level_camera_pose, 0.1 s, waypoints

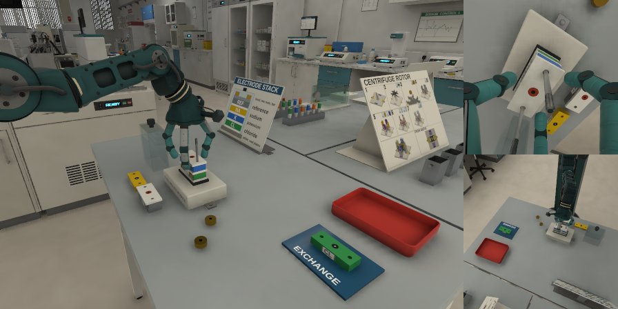R -111 284 625, -1 100 0, -85 -1 -53, 70, tips 0 -44 152, 37 22 152, -38 22 152. Base. Camera 385, 0 41 91, 100 0 0
R472571406499600500415499447070t500500500i500500500m500500500 B500500500

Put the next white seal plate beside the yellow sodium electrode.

R472572406499600500415500447070t500499500i501500500m501500500
